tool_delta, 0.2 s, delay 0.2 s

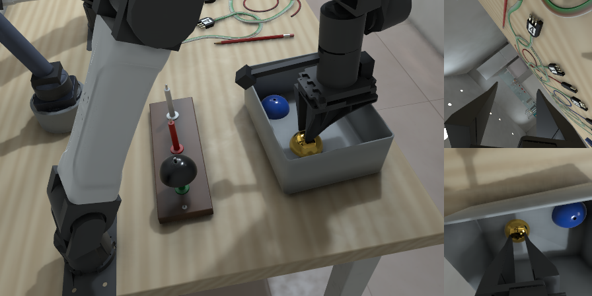R 103 462 440, 5 100 -6, -24 7 97, 24. L -111 388 890, 95 32 3, -24 64 73, 75. Camera 498, -5 75 66, 100 7 0

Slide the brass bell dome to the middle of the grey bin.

R484526498496500500503
